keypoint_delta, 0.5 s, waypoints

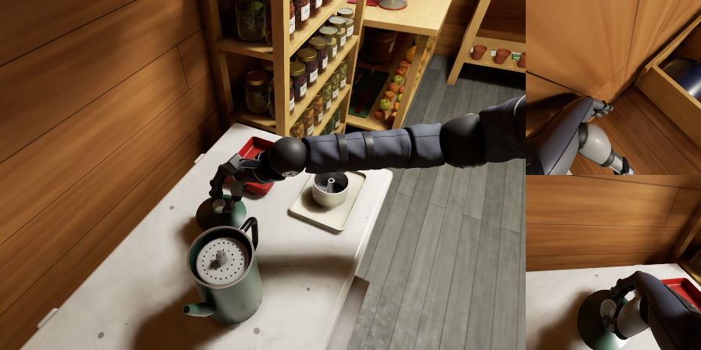R -130 569 442, -43 86 -29, -56 0 83, 23, tips 15 26 124, 24 64 125, 6 62 125, -10 42 56, -22 42 51. L -187 238 -95, -38 -12 92, 88 26 40, 96, tips 15 12 123, 21 -106 124, 4 -106 125, -13 -107 122, -28 -104 102. Camera 649, -5 74 68, 100 6 0

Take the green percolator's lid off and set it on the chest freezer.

R501537500490499511507499487t502519495i499491497m499491496r500500500l501499500 L500500500
